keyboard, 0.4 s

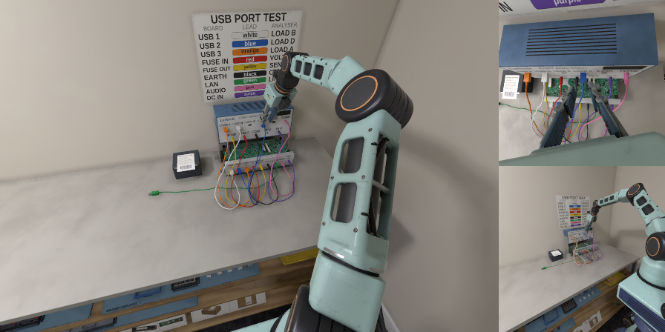R 74 446 793, -22 89 41, 87 0 49, 31. Base. Camera 1555, 0 67 74, 100 0 0

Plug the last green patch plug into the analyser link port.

> a105 f11 s46 k1 q15 l1 z20
